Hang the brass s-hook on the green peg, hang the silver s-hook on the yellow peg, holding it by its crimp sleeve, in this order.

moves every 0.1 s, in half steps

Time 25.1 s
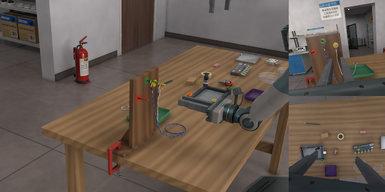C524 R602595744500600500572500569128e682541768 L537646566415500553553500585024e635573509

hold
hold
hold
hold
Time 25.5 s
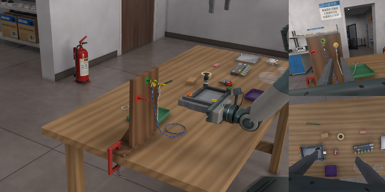C524 R602595744500600500572500570128e682541768 L537646565415500553553500585024e635573509

hold
L504496500
hold
hold
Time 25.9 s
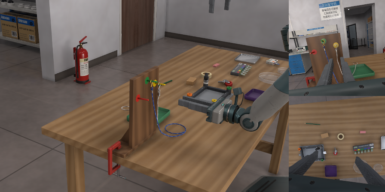C524 R602595744500600500572500570128e682541768 L537645565415500553553500585024e635573509

hold
L504498500
hold
hold
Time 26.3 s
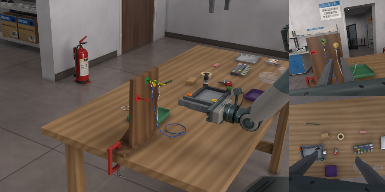C524 R602595744500600500572500570128e682541768 L538645565415500553553500585024e635573509

done
